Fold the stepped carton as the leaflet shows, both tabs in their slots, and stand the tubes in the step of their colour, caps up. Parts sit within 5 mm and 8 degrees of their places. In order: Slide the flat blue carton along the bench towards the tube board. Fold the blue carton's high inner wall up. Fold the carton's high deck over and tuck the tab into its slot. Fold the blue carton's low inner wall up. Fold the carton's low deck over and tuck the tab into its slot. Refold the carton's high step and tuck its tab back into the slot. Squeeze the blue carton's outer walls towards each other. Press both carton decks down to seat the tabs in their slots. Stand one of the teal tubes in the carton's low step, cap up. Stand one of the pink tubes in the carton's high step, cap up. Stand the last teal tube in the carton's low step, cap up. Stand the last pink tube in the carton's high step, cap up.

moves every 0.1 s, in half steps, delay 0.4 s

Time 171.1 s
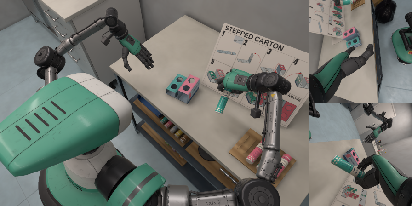C555 R552677385503589545409483539022t515528624i524565625m507565625r490543556l478542551e551659281 L453679431469595510409467527062t590428573i527356597m504347602r482356598l461375583e372657418

R416500598537474489500
R415510594540472488500
R418520585542470488500
R427532567544468487500
R441538545544468487500
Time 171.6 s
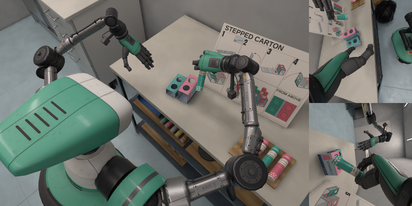C555 R532672411497573568402483513022t515528624i524565625m507565625r490543556l478542551e548662298 L453679431469595510409467527062t590428573i527356597m504347602r482356598l461375583e372656418

R462538521538474489500
R476530504529480493500
R491518496516490496500
R497508497506496499500
Rt504532487
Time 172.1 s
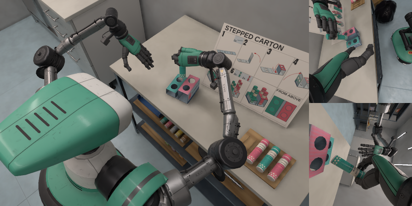C555 R511677430481545587402494482022t515528624i524565625m507565625r490543556l478542551e540672314 L453679431469595510409467527062t590428573i527356597m504347602r482356598l461375583e372656418

R500498498
hold
hold
R500498500
hold
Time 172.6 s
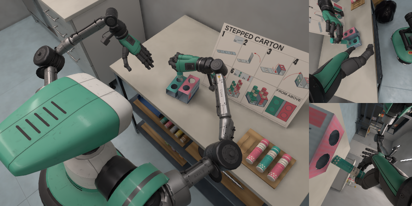C555 R508681431474534591404500473022t515528624i524566625m507565625r490543556l478542551e538678315 L453679431469595510409467527062t590428573i527356597m504347602r482356598l461375583e372656418

R496502499497498497500
R494506499497496495500
R494508499497496495500
R496512499
R500512498
R500512500
R500510500
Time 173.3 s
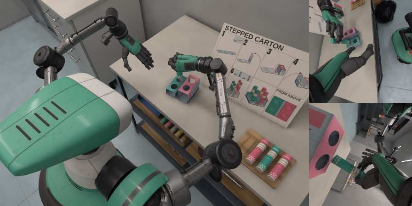C555 R507681431474535590404501472022t516528624i524566625m507565625r490543556l478542551e538677315 L453679431469595510409467527062t590428573i527356597m504347602r482356598l461375583e372656418

R498510500
R500510500
R501508498502500500500
R501508496504500501500
R503508493509500502500
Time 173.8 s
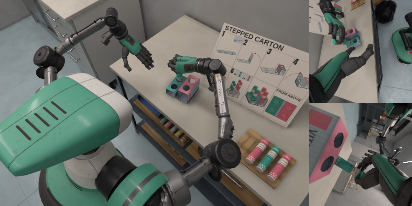C555 R507685431474536589404502471022t516528624i524566625m507565625r490543556l478542551e538678315 L453679431469595510409467527062t590428573i527356597m504347602r482356598l461375583e372656418

R503508493
R503502495504500501500
R500498498
hold
hold
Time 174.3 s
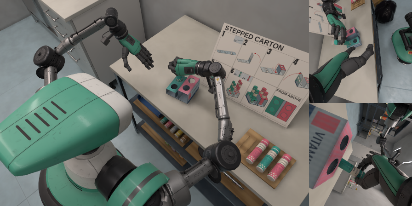C555 R507687430473534590404502471022t516528624i524566625m507565625r490543556l478542551e538680314 L453679431469595510409467527062t590428573i527356597m504347602r482356598l461375583e372656418

R503510487513500503500
R507520476527500508500
R508532471531502509500
R505532478529502508500
R501530485522500505500
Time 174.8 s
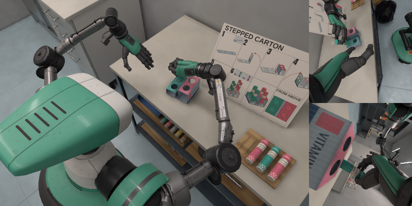C555 R507687430473531591404502471022t516528624i524566625m507565625r490543556l478542551e538681313 L453679431469595510409467527062t590428573i527356597m504347602r482356598l461375583e372656418

R500524492513500503500
R499512496
hold
hold
hold
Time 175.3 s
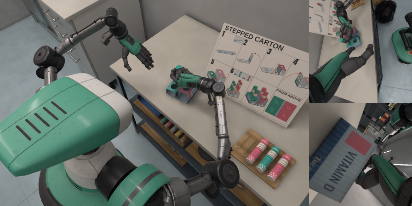C555 R509694425472508596404502472022t516528624i524566625m507565625r490543556l478542551e537694305 L453679431469595510409467527062t590428573i527356597m504347602r482356598l461375583e372656418

Rt502517495i499492498m499492498
Rt501500500i500499500m500499500
Rt500499500i500501500m500501500
Rt500499500i500502500m500502500
Rt500499500i500502500m500502500
R500500500t500498500i500503500m500503500
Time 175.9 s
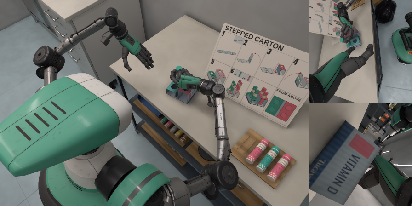C555 R509695425473507596404502472023t516527624i524566625m507566625r490543556l478542551e537696304 L453679431469595510409467527062t590428573i527356597m504347602r482356598l461375583e372656418

Rt500496500i500504500m500504500r500498504l500500502
Ri500503500l500499503
Rt500498500r500498507l501498506
hold
R501494494r500500504l500500503
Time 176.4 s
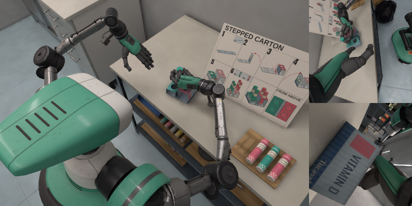C555 R509695425473507596404502472030t515524624i524570625m507569625r490543556l478542551e537696304 L453679431469595510409467527062t590428573i527356597m504347602r482356598l461375583e372656418

R504486483r500500502l500500502
R513474468r500500502
R526460453498500500500
R539458439489506505500l500500501
R551462430471516509500
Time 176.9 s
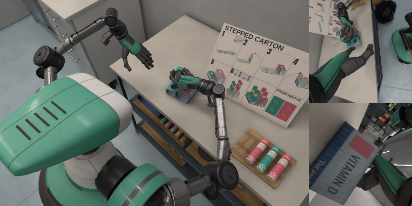C555 R509695424473507596404502472035t515521624i524572625m507572625r490541564l478540558e537696304 L453679431469595510409467527062t590428573i527356597m504347602r482356598l461375583e372656418

R560474422458524514500
R568482416452528515500
R576490412452528515500
R581494409452526515500
R585500408454526515500
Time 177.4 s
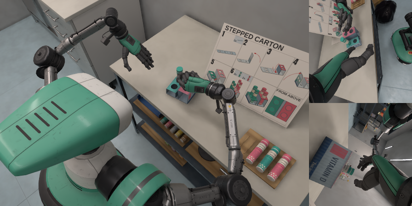C555 R518686410479519596402496480035t515521624i524572625m507572625r490541565l478540559e543691291 L453679431469595510409467527062t590428573i527356597m504347602r482356598l461375583e372656418

R585506408456526515500
R587510407456526513500
R587512409456524513500e494462450
R590516411456524515500e495466462
R588518413456526515500
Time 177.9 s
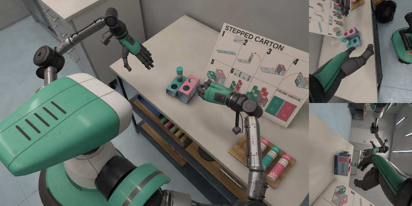C555 R539687387497555583402481509035t515521624i524572625m507572625r490541565l478540559e549678269 L453679431469595510409467527062t590428573i527356597m504347602r482356598l461375583e372656418

R586524414454526513500
R585524418454526513500
R582528423452528515500
R576530431452528515500
R564530442450528514500
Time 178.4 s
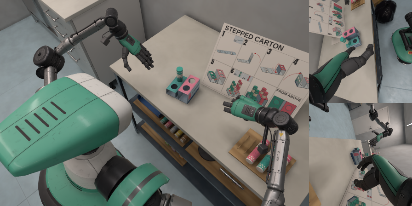C555 R562692364504582557410479538035t515521624i524572625m507572625r490541565l478540559e548669257 L453679431469595510409467527062t590428573i527356597m504347602r482356598l461375583e372656418

R555532454450528514500
R540532468458524512500
R526530481469516509500
R514522490482510504500
R505512497
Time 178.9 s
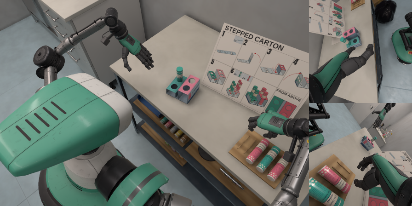C555 R582700345502599517425490565035t515521624i524572625m507572625r490541565l478540559e549667260 L453679431469595510409467527062t590428573i527356597m504347602r482356598l461375583e372656418

hold
hold
hold
R500512502500496500500
R499526502498492500500
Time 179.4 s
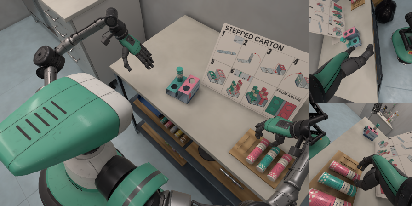C555 R587705340497600498433500574035t515521624i524572625m507572625r490541565l478540559e550667266 L453679431469595510409467527062t590428573i527356597m504347602r482356598l461375583e372656418

R499534502
R498530500
R500524500
R500518500
R500510500
hold
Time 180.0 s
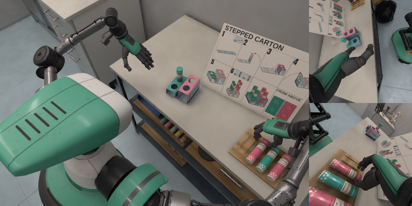C555 R587709340497600497430500572035t515521624i524572625m507572625r490541565l478540559e550668268 L453679431469595510409467527062t590428573i527356597m504347602r482356598l461375583e372656418

hold
R501500498t500503500i499497500m500497500
Rt500505500i499495500m500495500
R503500497t500505500i500495500m500495500
R503500497t500505500i500495500m500495500
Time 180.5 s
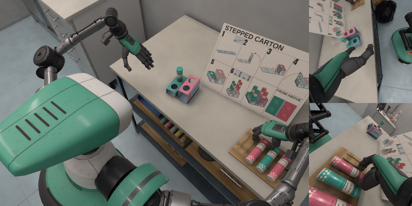C555 R587713340497600497430500572035t515521624i524572625m507572625r490541565l478540559e550669268 L453679431469595510409467527062t590428573i527356597m504347602r482356598l461375583e372656418

Rt500499500i501500500m500497500
Rt501511497i499495499m499494498r500500499l501500499
Rt502524492i498489496m499490495r500500497l501500498
Rt503532488i498484495m499485493l501500497
R500498498r500500497
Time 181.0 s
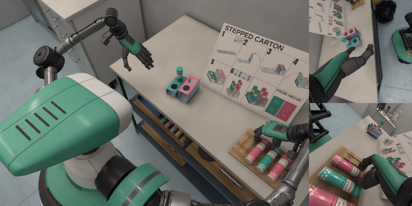C555 R587713340497600497430500572026t515526625i524567626m507567626r490541565l478540559e550669268 L453679431469595510409467527062t590428573i527356597m504347602r482356598l461375583e372656418

Rt503531488i498484495r500500497l500500498
R500490500l500500498
R499478502501498498500m499485494r500500497l500501498
R492454510507494496500
R484432518514490497500r500501497l500501498
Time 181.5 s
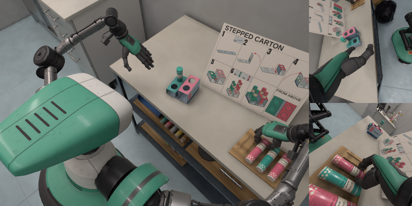C555 R588714340497600497430500572023t516528624i524566625m506565625r490541562l479540556e550669268 L453679431469595510409467527062t590428573i527356597m504347602r482356598l461375583e372656418

R469418534527482494500
R457418545537472489500
R448420558544468487500t502530488r499501499l500501498
R442426565544468487500e499492496
R435434571544468487500e500494502
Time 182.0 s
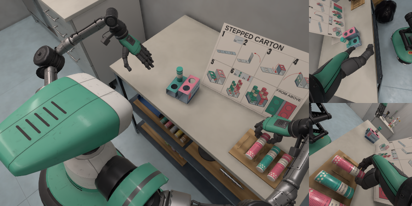C555 R586703343499600504427497568023t516528624i523566625m506565625r490541558l478541553e550667267 L453679431469595510409467527062t590428573i527356597m504347602r482356598l461375583e372656418

R431440574544466487500r500501499
R428448577545466489500
R426452579547466489500
R425458582546468487500
R424466580544468487500
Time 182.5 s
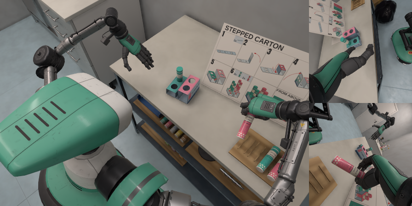C555 R571685360504591541410485542023t515528624i523566625m505566625r490542557l478542551e550665266 L453679431469595510409467527062t590428573i527356597m504347602r482356598l461375583e372656418

R422472578544468487500
R423478576544468487500
R427484573546466487500
R432490570545468489500
R435498571539472491500
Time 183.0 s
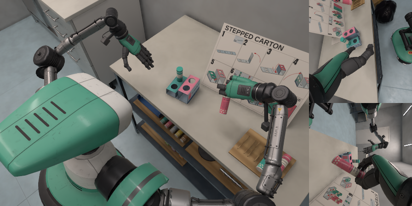C555 R552673381495568573401485508023t515528624i523566625m505566625r490543556l478542551e551668273 L453679431469595510409467527062t590428573i527356597m504347602r482356598l461375583e372656418

R438502576531478491500
R442512592519486493500
R444518604
R456524591
R470524565
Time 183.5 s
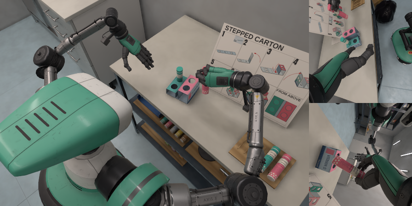C555 R533669400478539589403497477023t515528624i523566625m506566625r490543556l478542551e549675287 L453679431469595510409467527062t590428573i527356597m504347602r482356598l461375583e372656418

R487518530
R496506509
hold
hold
hold
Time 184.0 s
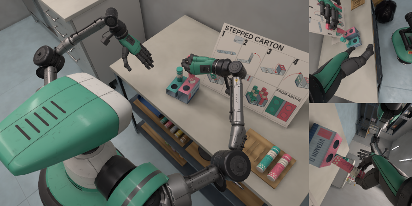C555 R521675421475534590404500473023t515528624i523566625m506566625r490543556l478542551e543677306 L453679431469595510409467527062t590428573i527356597m504347602r482356598l461375583e372656418

R500500498498500499500
R500504498495500497500
R500506500495500495500
R500508500
R498508500
R498510500
R500508500
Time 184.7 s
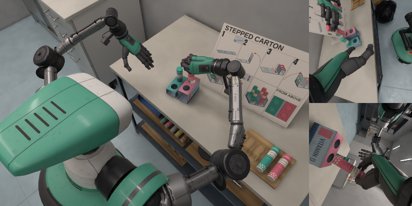C555 R521675421475536590404501473023t515528624i523566625m506566625r490543556l478542551e542676307 L453679431469595510409467527062t590428573i527356597m504347602r482356598l461375583e372656418

R501508498502500501500
R503508495507500503500
R502510491509500502500
R500506492506500501500
R499504496
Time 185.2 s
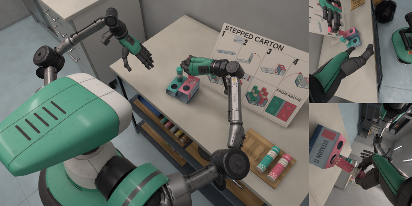C555 R521678421476538589404502473023t515528624i523566625m506566625r490543556l478542551e542677308 L453679431469595510409467527062t590428573i527356597m504347602r482356598l461375583e372656418

hold
hold
hold
R503510487515500505500
R504522474529500508500
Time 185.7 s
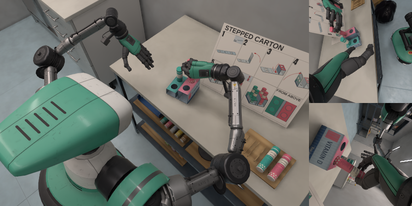C555 R521680420476533591404502473023t515528624i523566625m506566625r490543556l478542551e543680305 L453679431469595510409467527062t590428573i527356597m504347602r482356598l461375583e372656418

R507542470532500507500
R507550476528500506500
R505556485522500505500
R503552493515500505500
R500538498
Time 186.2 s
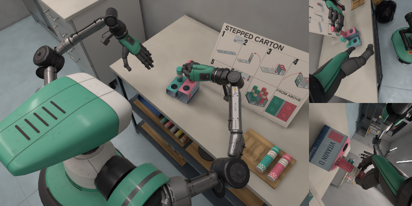C555 R522682418475524594404502474023t515528624i523566625m506566625r490543556l478542551e543685301 L453679431469595510409468527062t590428573i527356597m504347602r482356598l461375583e372656418

R498528499
Rt502529489i498483494m500484493
R500506500
hold
hold
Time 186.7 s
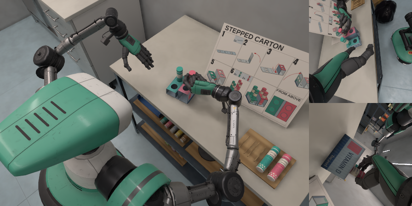C555 R523693415474506596403502474023t515528624i523566625m506566625r490543556l478542551e540696295 L453679431469595510409467527062t590428573i527356597m504347602r482356598l461375583e372656418

hold
Rt501516496i499491498m500492497
Rt501500500i500500501m500499500
Rt500499500i500501500m500501500
Rt500499500i500502500m500502500
Rt500499499i500502499m500502499
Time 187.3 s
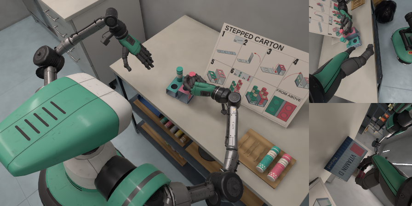C555 R523695415474506596403502474023t515528624i523566625m506566625r490543556l478542551e539697295 L453679431469595510409467527062t590428573i527356597m504347602r482356598l461375583e372656418

Rt500498500i500502500m500502500
Rt500496500i500504500m500504500r500500503l500499503
Rr500499504
R501494494i500501500m500502500r500498507l501498506
R504486483l500499503
R513472466t501500500r500501503l500500503
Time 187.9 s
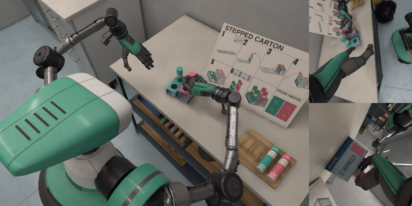C555 R523695415474507596403502474030t514524624i523570625m506569625r490543556l478542551e539697295 L453679431469595510409467527062t590428573i527356597m504347602r482356598l461375583e372656418

R523460451498500500500r500500502l500500502
R535458440488506503500r500500502
R544464434471516509500r500499502e529458425
R552474426458524514500l501500501
R561482420455526517500
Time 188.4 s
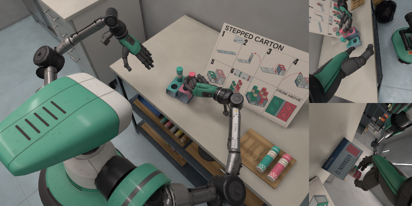C555 R525692410474507596403502474035t515522624i523571625m506572625r490541564l478540557e541696292 L453679431469595510409467527062t590428573i527356597m504347602r482356598l461375583e372656418

R568490414454526515500
R573496411454526515500l500499501
R579500409454526515500
R581506409454526515500
R583510408454526515500
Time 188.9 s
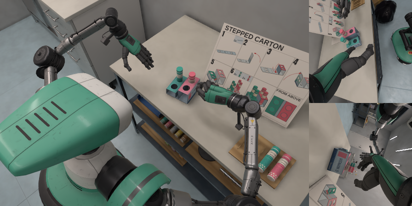C555 R538686392489533594401488492035t515522624i523571625m506572625r490540566l479540559e547686274 L453679431469595510409468527062t590428573i527356597m504347602r482356598l461375583e372656418

R583514408454526515500
R582516411454526515500
R582520413454526515500
R582522415454526515500
R580526419454526515500
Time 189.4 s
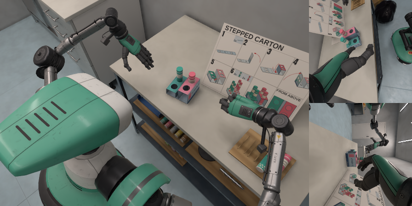C555 R560688369502567574405479522035t515522624i523571625m506572625r490540566l478539560e548675258 L453679431469595510409467527062t590428573i527356597m504347602r482356598l461375583e372656418

R573528427452526515500
R567530435452526515500
R557530447452526514500
R548532458452526514500
R536532471458524512500
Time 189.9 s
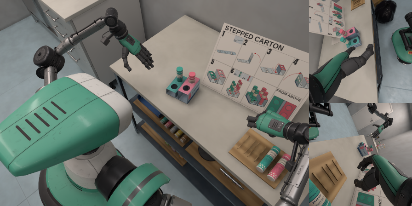C555 R581695346505591541416481551035t515521624i523571625m506572625r490540566l478539560e547670255 L453679431469595510409467527062t590428573i527356597m504347602r482356598l461375583e372656418

R524530482469516509500
R512522491482508504500
R503510497
R500502500
hold
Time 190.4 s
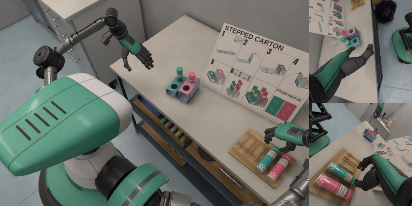C555 R594703333498600503431496572035t515521624i523571625m506572625r490540566l478539560e550668265 L453679431469595510409467527062t590428573i527356597m504347602r482356598l461375583e372656418

hold
R500514502500498498500
R499528504500494498500
R499534502
R500530500
R500524498
